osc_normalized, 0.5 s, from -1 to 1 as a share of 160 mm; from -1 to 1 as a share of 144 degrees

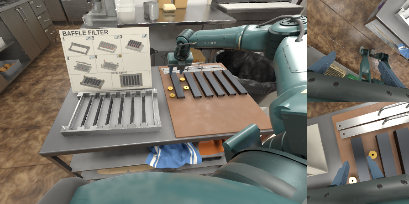R 573 -451 81, 32 -14 -94, -41 -91 0, 45. L 337 277 239, 0 1 -100, 0 -100 -1, 110. Base. Head -30 46. Camera 99 -40 492, 60 -35 -72, -50 -87 0

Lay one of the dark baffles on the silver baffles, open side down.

[-0.118, 0.024, -0.142, 0.000, 0.000, 0.000, 0.17, 0.000, 0.000, 0.000, 0.000, 0.000, 0.000, -1.00, 0.000, 0.000, 0.000, 0.000, 0.000]
